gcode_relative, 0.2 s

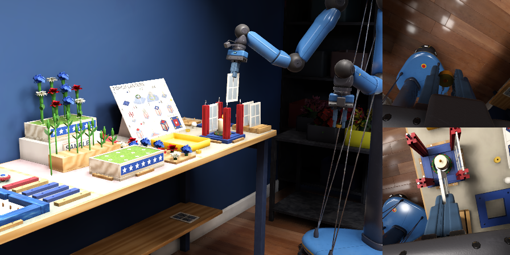R 606 -263 1147, 25 17 -95, 60 -80 1, 3. L 387 371 1008, 6 2 -100, 83 -55 3, 24. Base. Camera 1514 2176 1425, -27 -94 -21, -96 27 0

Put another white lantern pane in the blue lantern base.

T1 G91 G1 X14.9 Y50.0 Z3.4 A0.8 B0.3 C0.7 S0.4
T2 G91 G1 X0.0 Y0.0 Z0.0 A0.0 B0.0 C0.0 S0.3
